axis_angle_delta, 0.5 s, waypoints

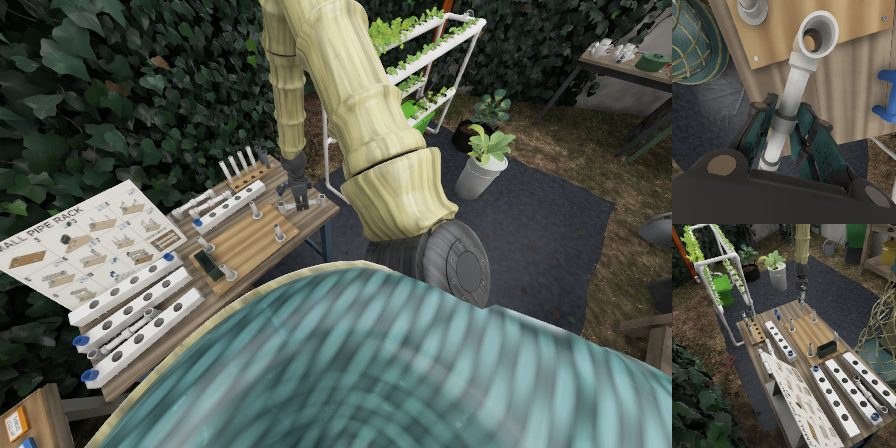R 568 -446 114, 1 0 -100, 78 -63 1, 28. Base. Camera 93 -57 853, 34 -44 -83, -80 -60 0

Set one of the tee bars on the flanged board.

position: 2.5 5.1 5.0; rotation: 0.00 0.00 -1.00 33.1; gripper: 0.0
